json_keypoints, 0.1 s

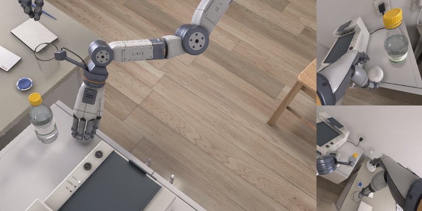R 511 -100 384, 0 0 -100, 100 0 0, 96, tips 15 -12 123, 21 106 124, 4 106 125, -13 107 122, -28 104 102. L 611 56 98, 7 -13 -99, -87 -49 0, 81, tips 15 1 125, 21 -95 125, 4 -95 125, -12 -96 122, -27 -94 107. Camera 960 503 1077, -46 -26 -85, -60 79 8
{"right": {"points": [510.9, -100.4, 503.8, 452.9, -100.4, 383.8, 568.9, -100.4, 383.8], "thumb": [14.9, -12.0, 123.1], "index": [21.1, 105.6, 124.2], "middle": [3.9, 106.3, 125.3], "ring": [-12.6, 106.7, 121.6], "little": [-28.2, 104.3, 102.2]}, "left": {"points": [602.9, 71.4, 217.0, 567.2, 31.4, 98.4, 655.4, 81.0, 98.2], "thumb": [15.3, 1.3, 124.6], "index": [21.0, -94.8, 125.4], "middle": [4.1, -94.8, 125.3], "ring": [-12.4, -95.6, 121.6], "little": [-27.2, -93.9, 107.4]}}

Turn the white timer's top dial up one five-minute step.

{"right": {"points": [510.9, -100.4, 503.7, 452.9, -100.4, 383.7, 568.9, -100.4, 383.7]}, "left": {"points": [602.8, 71.4, 211.0, 569.9, 33.0, 92.3, 652.7, 79.4, 92.3], "thumb": [15.3, -2.6, 124.5], "index": [21.0, -89.8, 125.4], "middle": [4.1, -89.8, 125.3], "ring": [-12.4, -90.6, 121.6], "little": [-27.2, -87.9, 109.4]}}
